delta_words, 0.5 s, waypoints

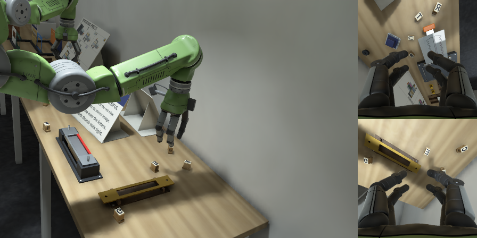R 52 430 780, 0 100 0, 40 0 91, 40, tips 18 -28 146, 18 28 147, -18 28 147, -18 -27 147. L -434 429 1326, 0 100 0, -98 0 -22, 40, tips 18 28 146, 18 -28 147, -18 -28 147, -18 28 147. Base. Camera 600, 8 43 90, 98 -18 0

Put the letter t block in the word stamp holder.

R right 40 down 40 away 40 ccw 48t500500500i500500500m500500500r500499500 L right 20 down 50 near 70 ccw 20 open 1t500500500i500500500m500500500r500500500 B500500500
